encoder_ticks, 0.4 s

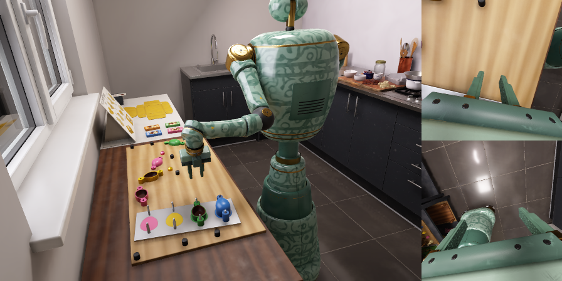R joints 22 10 -2 99 118 163 111, 434 -279 104, 0 0 -100, 0 -100 0, 110. L joints -48 -6 98 96 107 -121 126, -204 521 97, 24 -1 -97, -4 -100 0, 33. Torso joints 452. Base. Camera -1219 704 695, 89 -22 -40, -27 -96 -6
2300,2160,2021,3177,3386,3908,3306,110,1503,1981,3160,3139,3261,671,3480,33,452,0,0,2048

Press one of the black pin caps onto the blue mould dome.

2301,2164,2017,3179,3386,3915,3305,110,1584,2056,3082,3182,3288,723,3622,33,451,0,0,2048
